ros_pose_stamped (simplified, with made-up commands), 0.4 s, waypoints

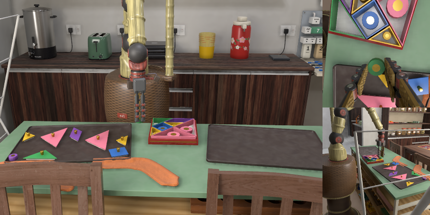R 465 226 107, 1 0 -100, 83 55 1, 37. Base. Camera 1719 811 675, -87 -33 -36, -36 93 0
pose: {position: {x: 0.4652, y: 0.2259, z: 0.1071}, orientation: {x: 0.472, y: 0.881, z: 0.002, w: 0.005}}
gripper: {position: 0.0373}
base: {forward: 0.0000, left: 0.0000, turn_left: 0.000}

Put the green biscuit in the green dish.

pose: {position: {x: 0.3658, y: 0.2581, z: 0.1010}, orientation: {x: 0.472, y: 0.881, z: 0.000, w: -0.001}}
gripper: {position: 0.0360}
